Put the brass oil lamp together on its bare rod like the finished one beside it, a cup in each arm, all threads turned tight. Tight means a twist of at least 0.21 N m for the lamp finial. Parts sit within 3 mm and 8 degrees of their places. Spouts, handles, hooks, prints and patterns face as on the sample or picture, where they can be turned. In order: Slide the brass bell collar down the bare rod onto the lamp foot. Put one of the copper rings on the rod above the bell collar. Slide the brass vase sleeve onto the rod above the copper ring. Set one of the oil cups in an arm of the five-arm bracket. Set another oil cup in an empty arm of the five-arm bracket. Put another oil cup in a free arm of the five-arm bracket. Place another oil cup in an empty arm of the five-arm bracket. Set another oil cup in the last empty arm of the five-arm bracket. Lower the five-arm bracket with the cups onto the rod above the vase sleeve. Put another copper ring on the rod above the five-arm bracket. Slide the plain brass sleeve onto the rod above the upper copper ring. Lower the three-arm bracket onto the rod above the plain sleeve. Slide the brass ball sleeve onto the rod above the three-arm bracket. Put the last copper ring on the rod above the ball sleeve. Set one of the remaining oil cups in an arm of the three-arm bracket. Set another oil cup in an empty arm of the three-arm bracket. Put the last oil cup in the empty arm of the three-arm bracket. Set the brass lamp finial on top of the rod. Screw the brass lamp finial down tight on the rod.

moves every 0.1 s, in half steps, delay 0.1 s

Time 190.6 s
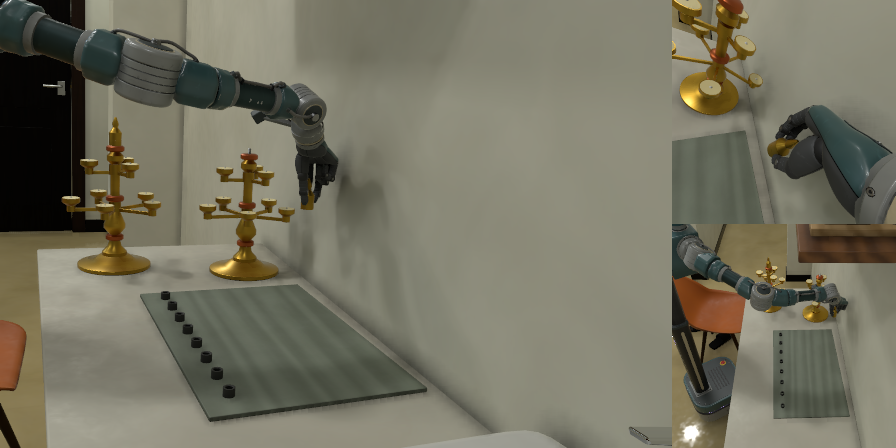C512 R493566628500600500530500595021t515528624i524564625m506564625r490542556l478542551e425505553

hold
R494494500
R493494501
R488488508
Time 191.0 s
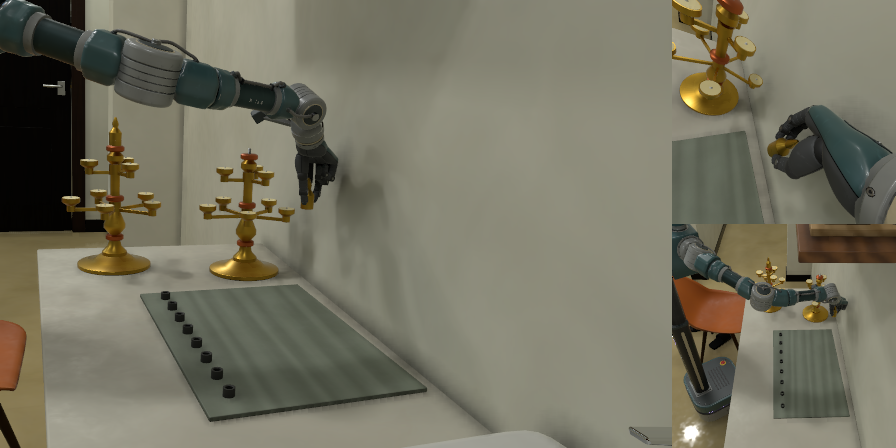C512 R492566628500600500530500595021t515528624i524564625m506564625r490542556l478542551e425505553

R481480520498496499500
R470468535498486499500
R460460548500478500500
R455454557502472501500
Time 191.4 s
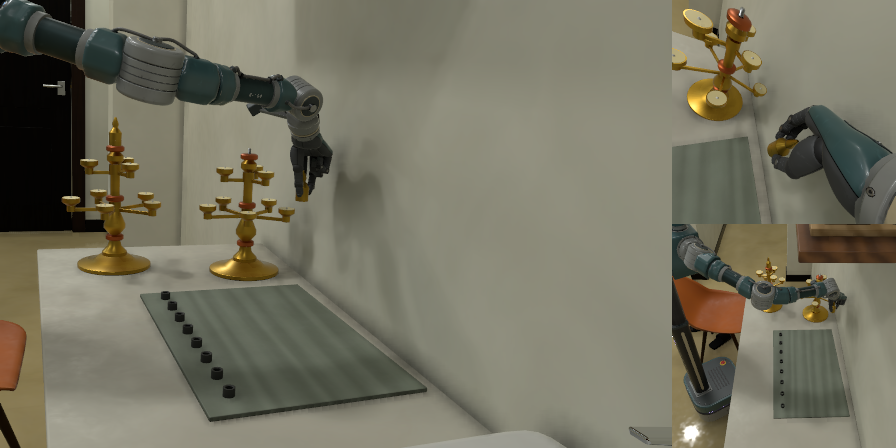C512 R488562634500600499523501597021t515528624i524564625m506564625r490542556l478542551e425504554

R452452558500466500500
R451452560500464500500
R451452560500464500500
R450454562500466500500
